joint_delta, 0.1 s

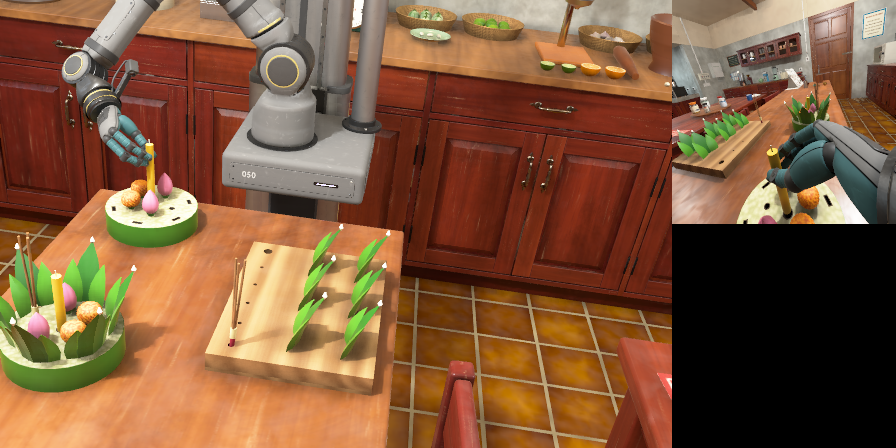R joints 89 34 30 111 50 70 -69, 358 -184 136, 8 83 -56, 100 -6 6, 9, tips 13 27 105, 18 49 105, 4 48 105. Torso joints 513. Camera 1451 230 678, -87 -6 -49, -12 99 9

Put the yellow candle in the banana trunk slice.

R497500499500498496502491t500505499i500498499m500498499
